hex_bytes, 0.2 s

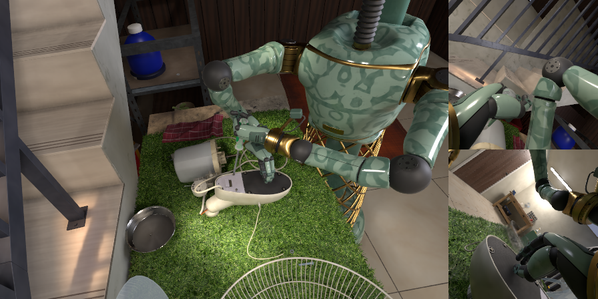R 65 640 508, 6 86 -50, 41 -48 -78, 6, tips 12 31 103, 18 50 105, 4 50 105. L -10 448 580, -35 -2 94, 93 9 35, 0, tips 30 -57 88, 15 -31 53, 5 -31 50. Camera 740, -7 71 71, 100 10 0

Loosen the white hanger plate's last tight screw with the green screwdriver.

7FF7FB7FD800800800AB58008008008008008008008008008077C07F294582D7E9FFF800800800800800800800800800
